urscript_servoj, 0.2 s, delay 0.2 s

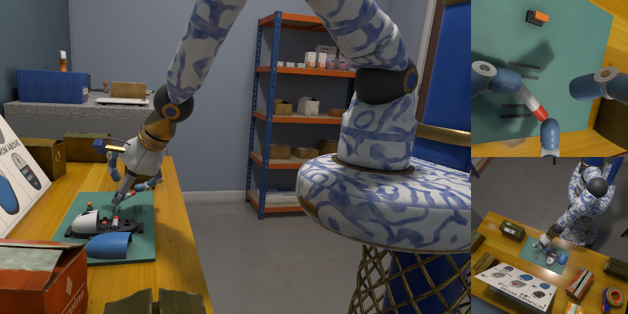R joints -15 49 -35 117 9 -5 94, 539 -215 53, 35 -47 -81, -37 -86 34, 45, tips 0 -33 135, 23 13 131, -27 16 133. Torso joints 513. Base. Camera 565 529 312, -35 -91 -23, -94 35 6
servoj([-0.2611, 0.8584, -0.6073, 2.0367, 0.1650, -0.0934, 1.6476])
rq_move(175)
set_thumb([0.000, -0.033, 0.135])
set_index([0.023, 0.013, 0.131])
set_middle([-0.027, 0.016, 0.133])
set_torso([0.513])
set_base([0.000, 0.000, 0.0000])

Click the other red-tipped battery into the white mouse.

servoj([0.0844, 0.7128, -0.1678, 2.0328, -0.2221, -0.1475, 1.3888])
rq_move(202)
set_thumb([0.000, -0.031, 0.134])
set_middle([-0.024, 0.012, 0.132])
